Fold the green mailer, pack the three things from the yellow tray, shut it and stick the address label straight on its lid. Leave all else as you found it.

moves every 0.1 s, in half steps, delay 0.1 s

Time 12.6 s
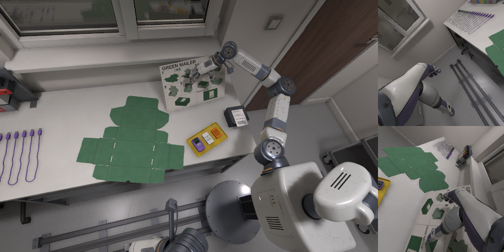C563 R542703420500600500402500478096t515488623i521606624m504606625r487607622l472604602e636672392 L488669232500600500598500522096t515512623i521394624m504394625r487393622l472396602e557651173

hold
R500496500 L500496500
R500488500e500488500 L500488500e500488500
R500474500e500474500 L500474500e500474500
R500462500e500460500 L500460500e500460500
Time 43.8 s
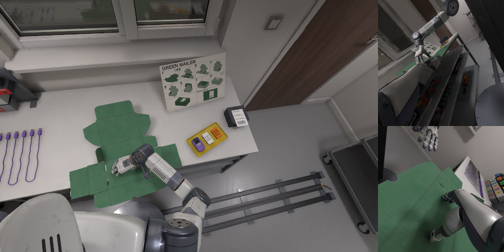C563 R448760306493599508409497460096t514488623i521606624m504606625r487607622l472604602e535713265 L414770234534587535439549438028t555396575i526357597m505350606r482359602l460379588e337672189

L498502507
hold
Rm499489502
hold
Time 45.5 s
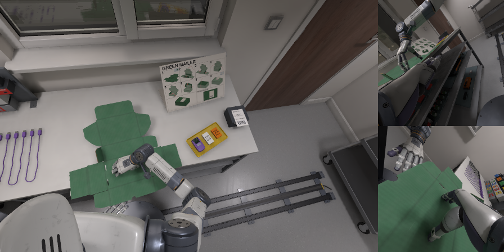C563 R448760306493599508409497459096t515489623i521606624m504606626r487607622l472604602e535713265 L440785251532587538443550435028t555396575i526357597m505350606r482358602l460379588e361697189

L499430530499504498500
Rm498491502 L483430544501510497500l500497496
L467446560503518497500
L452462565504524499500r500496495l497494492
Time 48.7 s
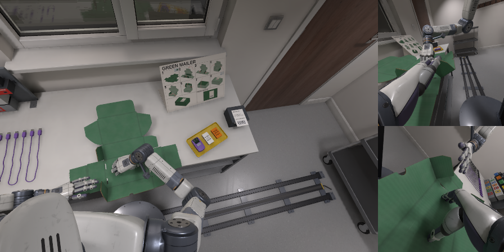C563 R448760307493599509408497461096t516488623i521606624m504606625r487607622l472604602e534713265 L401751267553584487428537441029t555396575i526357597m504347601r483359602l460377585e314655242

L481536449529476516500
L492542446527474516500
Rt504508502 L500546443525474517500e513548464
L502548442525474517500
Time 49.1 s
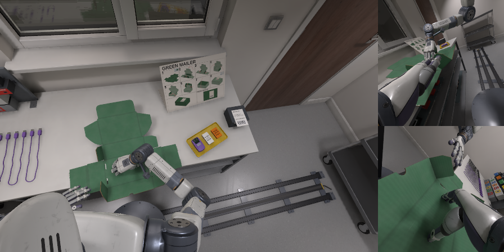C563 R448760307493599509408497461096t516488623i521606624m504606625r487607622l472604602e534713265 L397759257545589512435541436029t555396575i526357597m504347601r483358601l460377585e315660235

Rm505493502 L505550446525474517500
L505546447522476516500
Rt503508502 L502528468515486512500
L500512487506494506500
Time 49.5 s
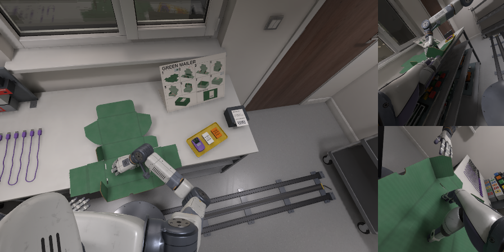C563 R448760307493599509408497461096t516488623i521606624m504606625r487607622l472604602e534713265 L398767248533589531441545433029t555396575i526357597m504347601r482358601l460377585e319669227

hold
hold
hold
Rt503506501m504494502
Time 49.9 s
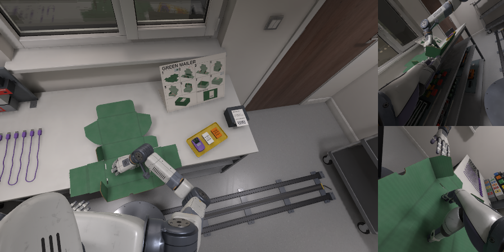C563 R448760307493599509408497461096t515488623i521606624m504606625r487607622l472604602e534713265 L398768246529589534442545432029t555396575i526357597m504347601r482358601l460377585e321671225

hold
L503500501
Rt503505501
hold
Rt502504500 L501500502
Rt502503500
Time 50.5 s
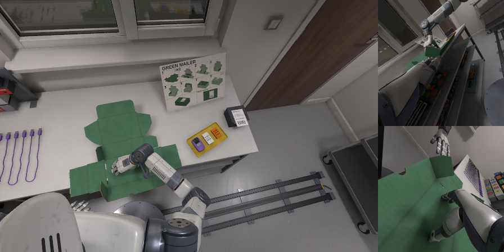C563 R448760307494599509408498461096t516488623i521606624m504607625r487607622l472604602e534713265 L398768246529589534442545433029t555396575i526357597m504347601r482358601l460377585e321671225

Rm504493502
Rt505504501
Rt503504501
hold
hold
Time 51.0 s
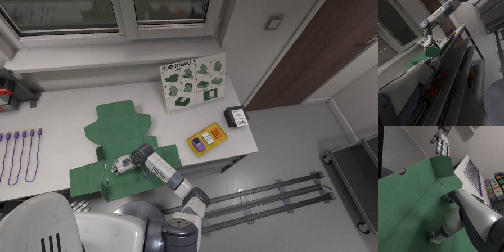C563 R448760307494599509408498461096t515487622i521606624m504606625r487607622l472604602e534713265 L398768246529589534442545433029t555396575i526357597m504347601r482358601l460377585e321671225

hold
Rt503504501 L511534501501486497500
L521568499505472496500
L529588499507466496500
L527582506506468498500
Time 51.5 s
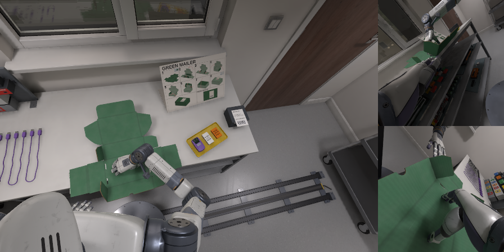C563 R448760307494599509408497461096t515487622i521606624m504606625r487607622l472604602e534713265 L400777246527588540451548427029t555396575i526357597m504347601r482358601l460377585e325678221

L518550530504476499500
L508516554500486500500
Rm503493502 L498496570500494500500
L498488568
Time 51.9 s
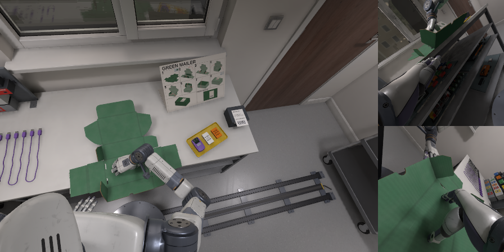C563 R448760307494599509408498461096t515487622i521606624m504606625r487607622l472604602e534713265 L403785255521587545463550422029t555396575i526357597m504347601r482358601l460377585e334690216

L496472546498502501500
L491456524496510501500e463462527
L482446515495524504500m500501501
L475446519495534504500m499500501
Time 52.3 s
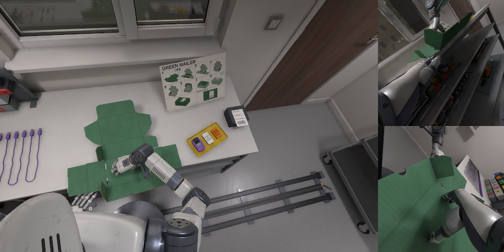C563 R448760307494599509408498461096t515487622i521606624m504606625r487607622l472604602e534714265 L401778261523588542457548424028t555396575i526357597m505349604r482358601l460377585e328683222

L475454527495538504500
L479462532495540504500m499498498
L482464540495540504500m500498497
Rm504494502 L484466546495540504500i500498497
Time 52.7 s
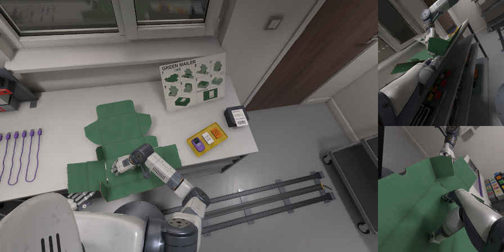C563 R448760307494599509408498461096t515487622i521606624m504606625r487607622l472604602e534714265 L397770266530590531436543437027t555396575i527358599m504349605r482358601l460377585e319670232

L489466554495540504500i499497497m500496496
L495466561495540504500i499497497
L500466570496538506500m499495495
L507470571496534506500i500501500
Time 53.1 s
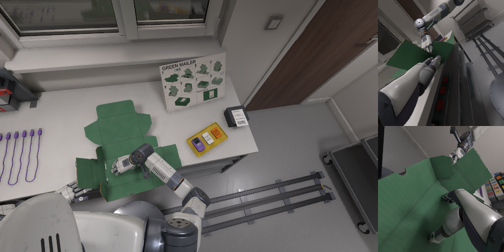C563 R448760307494599509408498461096t515487622i521606624m504606625r487607622l472604602e534713265 L396764276534592520421539454029t555396575i526355596m505348604r482358601l460377585e316663240

L519478568496528506500i501501501m499496494
L533488561496520506500m499498496
Rm505494502 L546500548497512503500m499498497r500501500
L548510535m499497496r500497496
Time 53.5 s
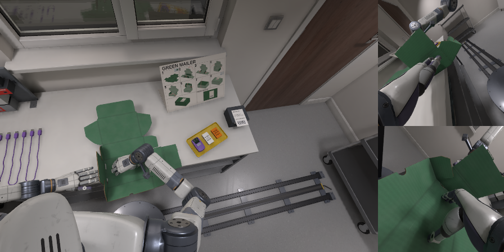C563 R448760307494599509408498461096t515487622i521606624m504606625r487607622l472604602e534713265 L400760288533594512412535468030t555396575i527356597m505346602r482358601l460377585e316661250

L502510512m499498497
L440502491m498497495
L393494483499498503500m498498496
L383492485m499497495
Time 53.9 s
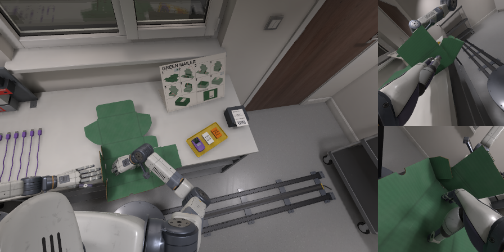C563 R448760307494599509408498461096t515487622i521606624m504606625r487607622l472604602e534714265 L393760288532594512411534469030t555396575i527356597m504346602r483358601l460377585e316658250

L387492511499500503500m500497495
L395492540497500505500m501498497
L408486565496500508500
L421478579497502509500m500498498
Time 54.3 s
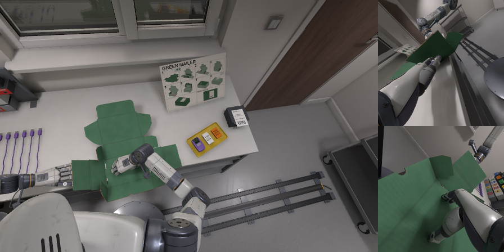C563 R448760307494599509408498461096t515487622i521606624m504606625r487607622l472604602e534714265 L374758292530595511411532468029t555396575i527356597m504347603r483358601l460377585e314652248

L456462589496504508500m500498498
L492446596498504507500m500498497
L520436597498504507500
Rm504494502 L530432595498504507500
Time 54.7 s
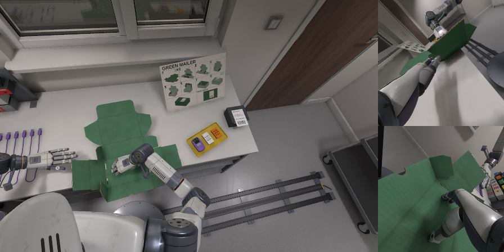C563 R448760307494599509408498461096t515487622i521606624m504606625r487607622l472604602e534714265 L366750310526596509408527470030t555396575i527356597m504346602r483358601l460377585e314650251

L535430596497504505500m500498498
L535432596497504505500m500498498e510498549
L543440595496504506500m500498497e516504560
L553448594494504508500m500499498
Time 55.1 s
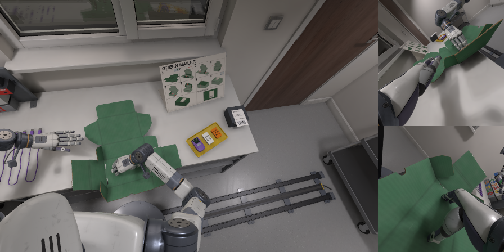C563 R448760307494599509408498461096t515487622i521606624m504606625r487607622l472604602e534714265 L374735331521597506406522473030t555396575i527356597m504346602r483358601l460377585e316650261

L572464588492504509500
L584478581491504510500m500498498
Rm503494501 L596492573489504510500m500498498
L601500567489504510500m500498497r500501500
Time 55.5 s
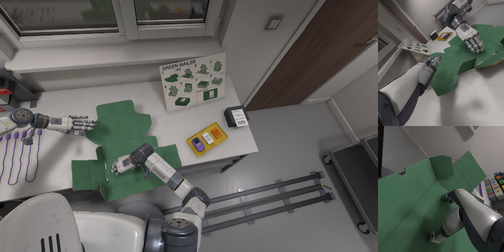C563 R448760307494599509408498461096t515487622i521606624m504606625r487607622l472604602e534713265 L387729345516599500404515475029t555396575i527356597m504346602r483358601l460377585e321652274

L602504565489504510500m500499498r500497496
L602506565489504510500
Rm504494502 L603506567489504510500m500498498
L600506563489504510500m500498498
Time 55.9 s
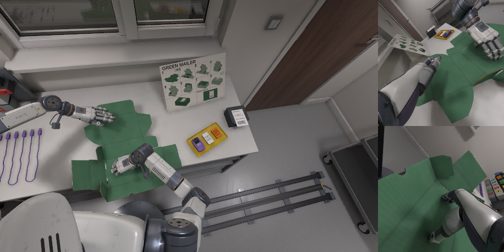C563 R448760307494599509408498461096t515487622i521606624m504606625r487607622l472604602e534713265 L410730360508599490403505477029t555396575i527356597m504347603r483358602l460377585e340655299

L572502545492504507500m500498497
Rm504494503 Lm500498498
L503502503
hold
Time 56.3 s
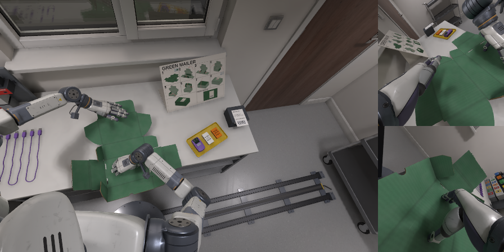C563 R448760307494599509408498461096t515488622i521606624m504607625r487607622l472604602e534713265 L419730365504599486402501479030t555396575i527356597m504346601r483358601l460377585e350656307

Lm500500499
Lm500501501
Lm500502502
L499504503
hold
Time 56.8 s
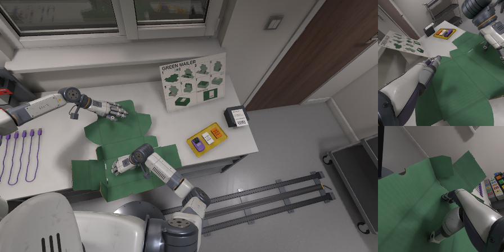C563 R448760307493599509408497461096t515488622i521606624m504606625r487607622l472604602e534713265 L419730365504599487402501479030t555396575i527356597m504346601r483358601l460377585e350656306

hold
L499502503
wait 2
Lr500499499
Rm504494501 Lt509506503i499504505m500502502
Lt523530518i497515515m500511510r500499498l500501501
Lt516559536i495523520m500525517r502512510l503504505
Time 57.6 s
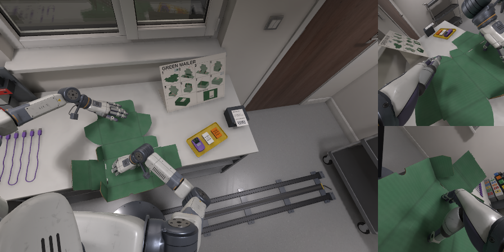C563 R448760307493599509408497461096t515487622i521606624m504606625r487607622l472604602e534713265 L419731365504599487402502479030t557397575i527357598m504347603r483358601l460377585e350656306

Lt484583544i495530520m500532516r504527517l507510511
Lt446585531m500532512r504526515l509512512
Lt450557513i499514506r502518508l508513511
Lt466528500m500511503r501509503
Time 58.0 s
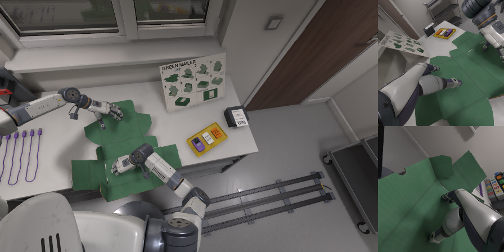C563 R448760307494599509408498461096t515487622i521606624m504606625r487607622l472604602e534713265 L419731365504599487402502479089t540493626i521392623m504386624r487385620l469388597e350656306

Rm504494502 Lt488512497r500506501l502505504
Lt493506498
Lt495503499l501501501
hold
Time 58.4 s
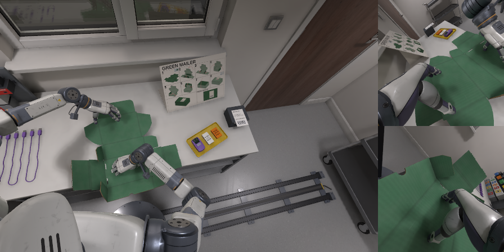C563 R448760307494599509408498461096t515487622i521606624m504606625r487607622l472604602e534713265 L419731365504599487402502479096t517512623i521399626m504393625r487393621l471395602e350656306

Rm504493503
hold
hold
R509516490 L499544503
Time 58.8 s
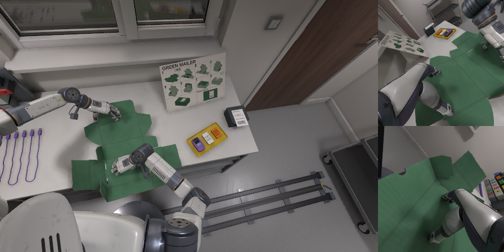C563 R448760307493599509408497461096t515487622i521606624m504606626r487607622l472604602e534713265 L419731365504599487402502479096t515512623i521399626m504393625r487393621l472396602e350656306

R509502490 L499584504
R506488494 L498600507
R508472499499502496500t501501501m502494501 L498584513
R519450506499512498500t498498501m501498500 L496578512
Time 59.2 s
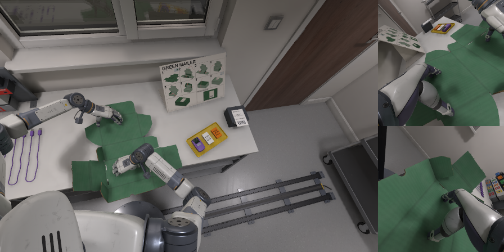C563 R449757306495600507408498461096t518491623i521606624m508600628r487607622l472604602e536713265 L418747367505599486402502479096t515512623i521399626m504393625r487393621l472396602e356666307

R535436511498522501500t497497500m498504498e530492490 L496574508
R551442506494528502500m497506498e538494476 L499562504
R557458500490530501500m497505498 L501548504
R561472492488532502500 L501526502
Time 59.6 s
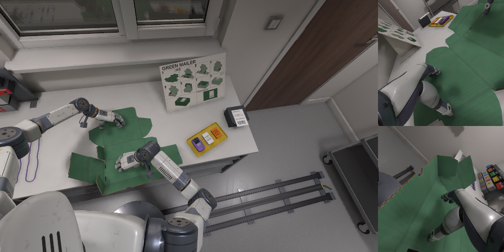C563 R458746308495600505403497478096t515488623i521606624m505605626r487607622l472604602e543712261 L418759368505599486402502479096t515512623i521399626m505394625r487393621l472396602e363674308

R559476488488532502500m499501500 L497514499
R558478489487532504500 Lm498500501
R554478490487530504500
R556478490487530504500 Lm497500501
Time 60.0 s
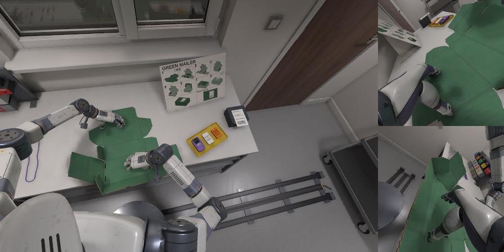C563 R468741305493600498400493498096t515488623i521606624m504606625r487607622l472604602e551710255 L418760368506599487402503479096t515512623i521399626m506394625r487393621l472396602e363674307

R552478491488528502500
R532486495492518501500
Lt501501500m497500501
hold
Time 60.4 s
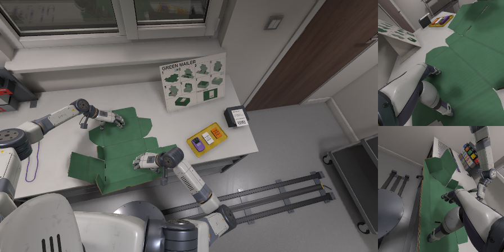C563 R477737303491599493401492514096t515488623i521606624m504606625r487607622l472604602e558706247 L418759368506599488402503479096t515512623i521399626m505394625r487393621l472396602e363674307

hold
hold
Lm496500502
R501504504
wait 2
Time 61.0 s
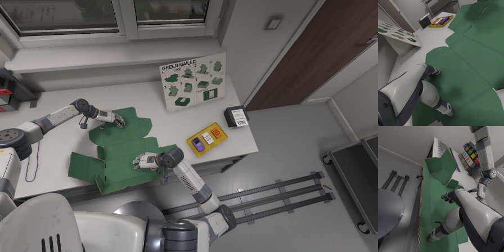C563 R476738303491599493401492514096t515488623i521606624m504606625r487607622l472604602e558706247 L418759368507599488402504479096t515513623i521399626m504394626r487393621l472396602e363674307

R499502504 Lm496499500
hold
Lt500499500
Rt505503501i500502499m500501500
Rt533524502i501512494m500509499r500503499
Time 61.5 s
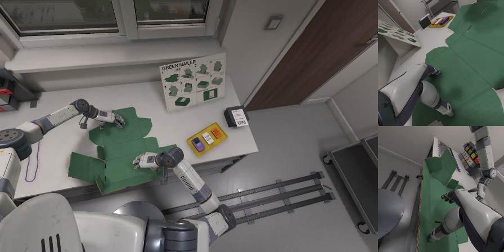C563 R476738303491599493401492514096t515488623i521606624m504606625r487607622l472604602e558706248 L418759368507599488402504479096t515512623i521399626m504394625r487393621l472396602e363674307

Rt556554489i503523488m500521495r499512496l498504497
Rt552579469i505534476m500537483r497524488l494507495
Rt515586454i505528477m500534480r496527484l491513489
Rt486563463m500518488l491515486
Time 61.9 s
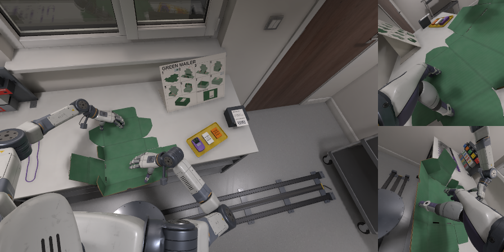C563 R476738303491599493401492514066t579554604i525632609m504638615r485626614l469607600e558706248 L418759368507599488402504479096t515512623i521399626m504393625r487393621l472396602e363674307

Ri501507492m500507493r498510492l494511489 Lm497500500
Rt489511493m500505495r499508492
Rt492505498i500504496r499506493l498504496
Rl498505494 Lt500499500m497501501
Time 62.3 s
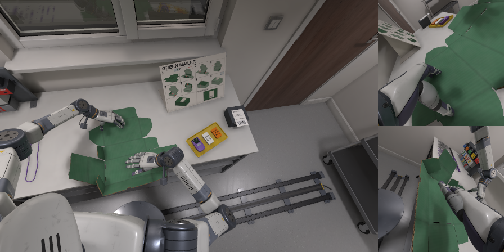C563 R476738303491599493401492514030t560601575i526640601m504652603r483642600l462618591e558706248 L418760368507599488402504479096t515512623i521398626m504393625r487393621l472396602e363674307

hold
hold
Rt499500499i500501498 Lt500498500
Rt501500499i500501499 Lt500497500
Rt500500499i500500499 Lt500496501
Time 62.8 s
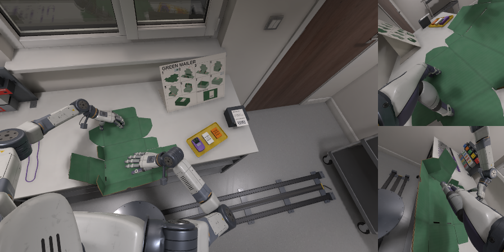C563 R476738303491599493401492514030t555604575i527644597m504654602r482645597l460621588e558706248 L418760368506599488402504479096t515512623i521398626m504393625r487393621l472396602e363674307

R500504481502504506500i500499501 L498514501t500496501
R498512439510512516500 L500516500
R498516399515518525500e536474351 L500518500t500496501m497502502
R497516385518520528500l501500500e534456332
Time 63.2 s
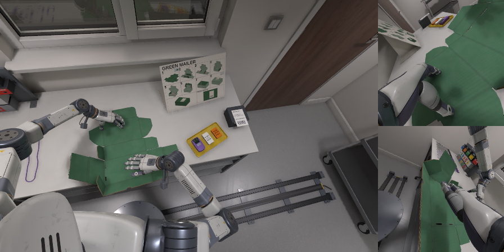C563 R476739296484599497403485519030t555604574i527643597m504654602r482645597l460621587e563704232 L418759368506599488402504479096t516511623i521398625m504393625r487393621l472396602e363674307

R497518385516520528500l501500500e532434339 L498518501497498505500
R498522389513518527500e534418364
R500524399510516524500l499500500e534414400 Lm496501501
R501524422509512520500l499503496e533430447
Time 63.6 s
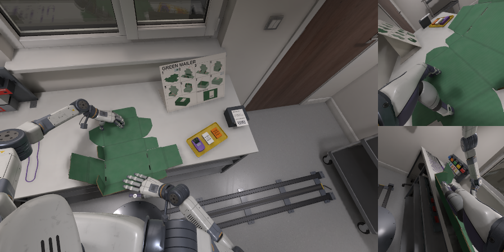C563 R475742272466593511411464528030t555604574i527643597m504654602r482645597l461620589e570689204 L418759368507599488402504479096t516510623i521398625m505394626r487393621l472396602e363675307

R502524438506510517500l499503496
R503528446504508513500e520462485
R499552460504506511500e475498458
R492584477504504511500
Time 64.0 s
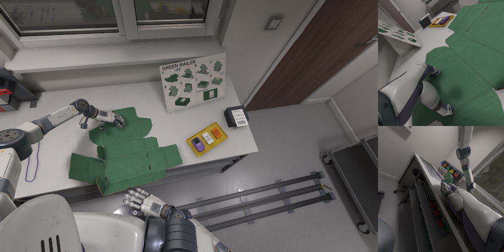C563 R475746260457589517417454532030t555604574i527643597m504654602r482645597l461620588e574681201 L418759368507599488402504479096t516510623i521398625m504394625r487393621l472396602e363674307

R485576518503500509500
R480540560501496504500e466562530
R482492584499492498500
R484452584496492495500
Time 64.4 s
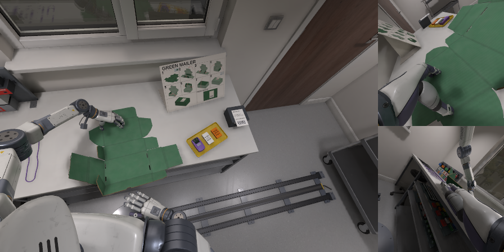C563 R472759262452586520420448531030t555604574i527643597m504654602r482645597l461620589e563691196 L418759368507599488402504479096t515510623i521398625m504393625r487393621l472396602e363675307

R486426577498492494500e540506586
R486416572498494494500e520510565
R485420575498492494500e500524555
R486426583501490491500l499503496
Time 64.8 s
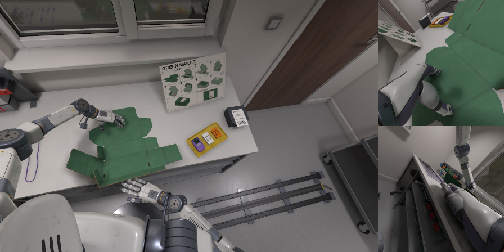C563 R469747277454587516417452527030t555604574i527643597m504654602r482644597l461620589e569694212 L418759368507599488402504479096t516510623i521398625m504394625r487393621l472396602e363674307

R488436595504484488500
R490444602508480487500l499503495
R490454609508478485500l499503495
R488462614507476483500l499503495 Lm496501501
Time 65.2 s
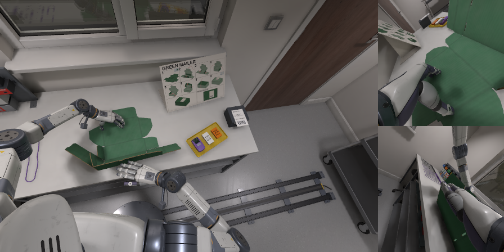C563 R467733294460590515411458517030t555604574i527643597m504654602r482644597l461621588e566701229 L418759368507599488402504479096t515510623i521398625m504394625r487393621l472396602e363675307

R488474614504474482500l499503495 Lm496501500
R487482612504474482500l499502495
R488492608502476482500l499502495
R487502599500478481500l499502495 Lm495501501
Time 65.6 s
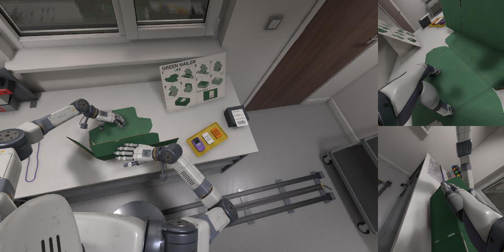C563 R465727316469594512405469499030t555604574i527643597m504654602r482644597l461622586e559704257 L418759368506599488402503479096t515510623i521398625m504394625r487393621l472396602e363674307

R491512579494480477500l499502494
R496518552489486474500l498503493
R499518523481496475500
R501516502472508480500r500499502l499501496 Lm496501502
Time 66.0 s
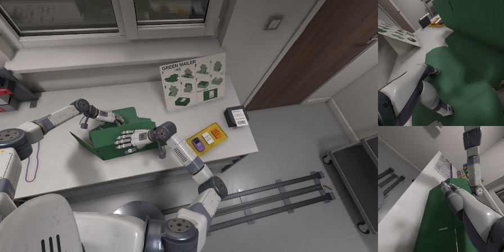C563 R463728331482598506402483486030t555604574i527643597m504654602r483645596l460625581e549701277 L418760368506599488402503479096t515510623i521398625m504394625r487393621l472396602e363674307

R499520490470514485500r498499502l500500501
R496526489473516488500m500499501l501498504
R495526491480512490500r496496505l501498505
Rm499497504l501498504
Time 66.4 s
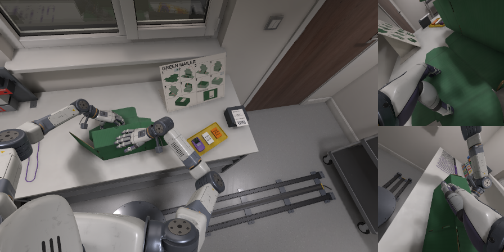C563 R464730329489599489401489495031t555604574i527643597m506657598r485650591l459625580e546700280 L418759368507599488402504479096t515509623i521398625m503394625r487393621l472396602e363675307

Rm498497504r495494507l501498504
Rm498496505r495494508l501498503
Rm497495506r494493509l501498503 Lm498500501
Rm497495507r494492509l501497504
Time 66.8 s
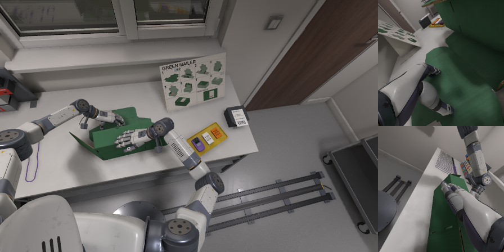C563 R464730328488598487401487497031t555604574i527643597m506657598r484649592l460624583e546700280 L418759368507599488402504479096t515509623i521398625m503394625r487393621l472396602e363675307

Rm497494507r494492509l501497504 Lt501498501
Rm497494507r495492509l501497504
Rm497495506r495491510
Rm497493508r495490510 Lt501499500
